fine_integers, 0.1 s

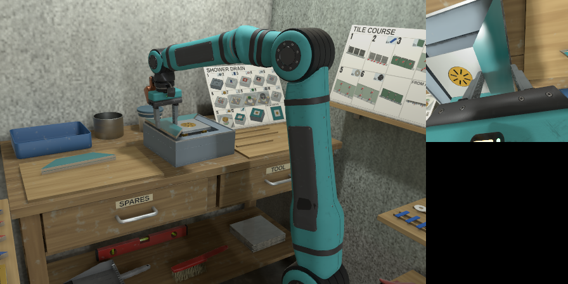R 711 124 120, 0 -5 -100, -5 100 -5, 59. Camera -466 682 517, 79 -51 -34, -53 -85 3
71149,12368,12045,-794,31397,-708,5904

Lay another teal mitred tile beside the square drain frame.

71159,12322,11308,-813,31428,-842,4804
